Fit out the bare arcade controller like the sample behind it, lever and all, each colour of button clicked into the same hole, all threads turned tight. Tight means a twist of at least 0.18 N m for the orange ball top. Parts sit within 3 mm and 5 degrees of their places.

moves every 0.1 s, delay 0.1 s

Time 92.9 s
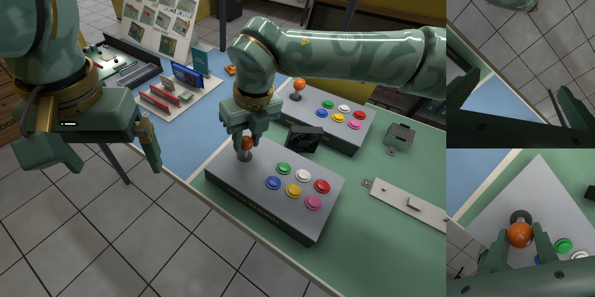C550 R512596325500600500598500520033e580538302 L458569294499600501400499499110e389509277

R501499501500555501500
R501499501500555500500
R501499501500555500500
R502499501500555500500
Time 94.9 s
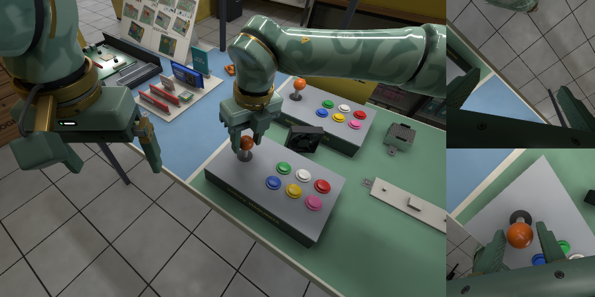C550 R512596326500600500578500563044e580533302 L458569294499600501400499499110e388508277

R500499499501445500500
R500499499501445500500
R500500499500445500500
R500499500500445500500
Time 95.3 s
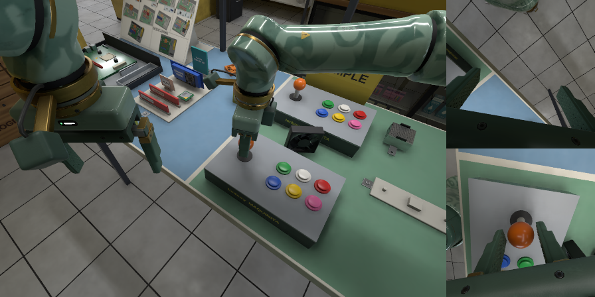C550 R512596325500600500506500600044e579528301 L458569294499600501400499499110e388508277

R500499500500445500500
R500499499500445499500
R500500499500445499500
R500500500500445500500
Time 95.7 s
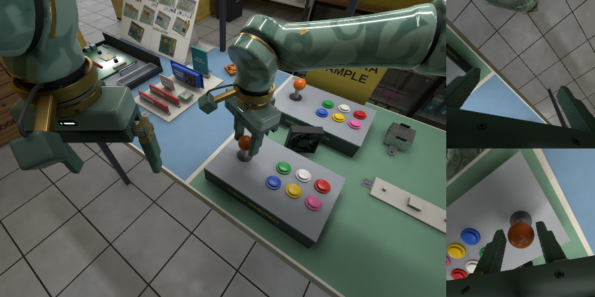C550 R512596325500600500430500571044e578525301 L458569294499600501400499499110e388508277

R500499500500445500500
R500499500500445500500
R500499499501449500500
R500500499500468500500
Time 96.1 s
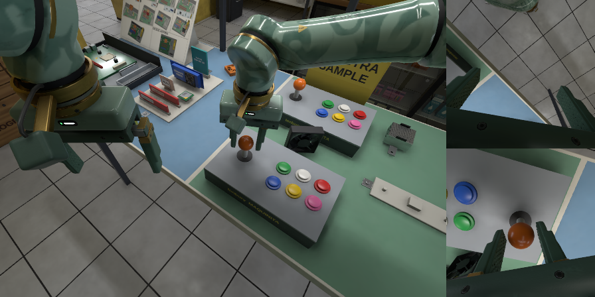C550 R512596326500600500400500496044e578522301 L458569294499600501400499499110e389508277

hold
hold
hold
R500499499500523500485e501506501
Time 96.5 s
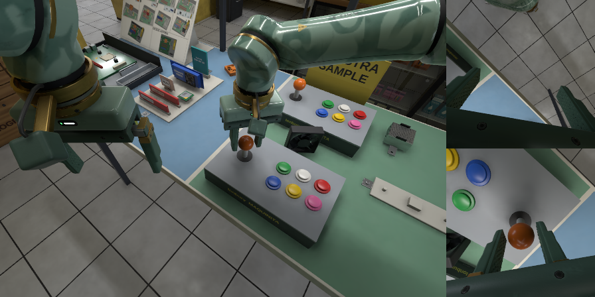C550 R512596326500600500402500478044e577522301 L458569294499600501400499499110e389508277

R500499499500546500500
R500500500500554500500
R500500500500555500500
R501500500500555500500
